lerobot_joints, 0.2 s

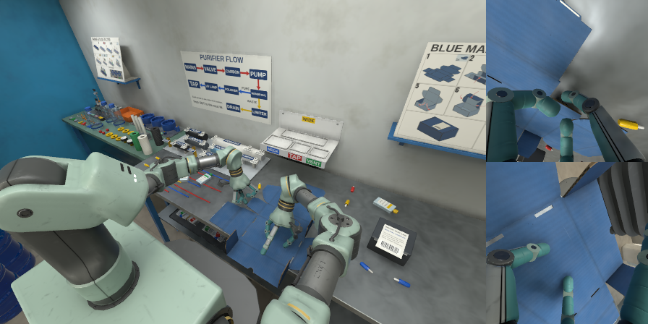R joints 76 7 -98 60 -111 113 75, 462 -25 23, -48 0 -88, -45 86 25, 115, tips 0 -38 142, 97 56 127, -38 25 142. L joints 69 32 -77 66 -120 95 65, 581 196 24, -7 -28 -96, 45 85 -28, 10, tips 0 -2 146, 16 -10 108, -16 -10 108. Torso joints 393. Base. Camera 22 -253 784, 63 50 -59, 57 -82 -8
{"right_j1.pos": 76.3, "right_j2.pos": 6.7, "right_j3.pos": -97.6, "right_j4.pos": 60.0, "right_j5.pos": -111.0, "right_j6.pos": 112.6, "right_j7.pos": 74.7, "right_grip.pos": 81, "right_thumb_x.pos": 0.0, "right_thumb_y.pos": -38.0, "right_thumb_z.pos": 141.8, "right_index_x.pos": 97.5, "right_index_y.pos": 56.3, "right_index_z.pos": 127.2, "right_middle_x.pos": -38.3, "right_middle_y.pos": 24.6, "right_middle_z.pos": 142.3, "left_j1.pos": 69.1, "left_j2.pos": 32.0, "left_j3.pos": -76.6, "left_j4.pos": 66.0, "left_j5.pos": -119.7, "left_j6.pos": 95.0, "left_j7.pos": 64.7, "left_grip.pos": 7, "left_thumb_x.pos": 0.0, "left_thumb_y.pos": -1.5, "left_thumb_z.pos": 145.8, "left_index_x.pos": 16.5, "left_index_y.pos": -9.7, "left_index_z.pos": 108.0, "left_middle_x.pos": -16.0, "left_middle_y.pos": -9.9, "left_middle_z.pos": 108.0, "t1.pos": 392.8, "forward.pos": 0.0, "left.pos": 0.0, "turn_left.pos": 0.0}

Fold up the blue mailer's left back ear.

{"right_j1.pos": 75.1, "right_j2.pos": 5.6, "right_j3.pos": -98.9, "right_j4.pos": 57.8, "right_j5.pos": -111.1, "right_j6.pos": 113.0, "right_j7.pos": 73.3, "right_grip.pos": 88, "right_thumb_x.pos": 0.0, "right_thumb_y.pos": -39.9, "right_thumb_z.pos": 143.6, "right_index_x.pos": 97.7, "right_index_y.pos": 56.5, "right_index_z.pos": 126.9, "right_middle_x.pos": -54.0, "right_middle_y.pos": 22.6, "right_middle_z.pos": 145.0, "left_j1.pos": 65.3, "left_j2.pos": 32.8, "left_j3.pos": -73.2, "left_j4.pos": 69.9, "left_j5.pos": -121.7, "left_j6.pos": 89.8, "left_j7.pos": 76.1, "left_grip.pos": 7, "left_thumb_x.pos": 0.0, "left_thumb_y.pos": 0.0, "left_thumb_z.pos": 146.9, "left_index_x.pos": 16.1, "left_index_y.pos": -9.1, "left_index_z.pos": 107.8, "left_middle_x.pos": -16.1, "left_middle_y.pos": -9.9, "left_middle_z.pos": 107.9, "t1.pos": 392.3, "forward.pos": -0.1, "left.pos": 0.3, "turn_left.pos": 0.0}
